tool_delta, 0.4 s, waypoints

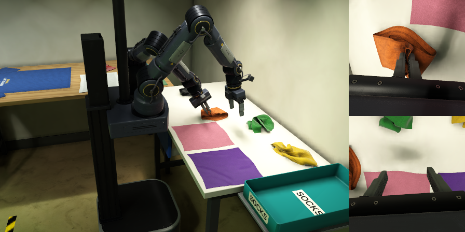R 307 626 1342, 19 98 8, 36 0 -93, 79. L 193 726 1541, 50 85 14, -82 52 -24, 6. Base. Camera 1568, 0 44 90, 100 -1 0

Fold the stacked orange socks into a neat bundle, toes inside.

R500500500 L500499500500500500512 B500500500
